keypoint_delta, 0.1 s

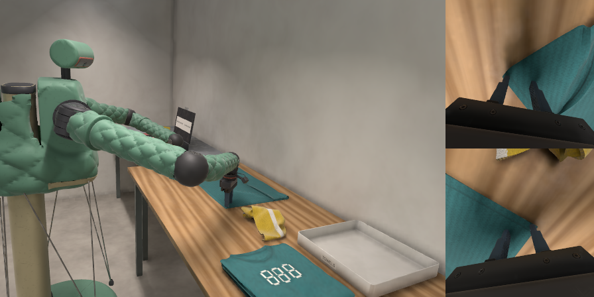R 56 623 1521, 0 100 0, -33 0 -94, 41. L -256 624 1906, 0 100 0, 97 0 23, 42. Base. Camera 644, 1 23 97, 100 -5 0

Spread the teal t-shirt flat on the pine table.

R500503500 L499502500501500500501500500 B500500500
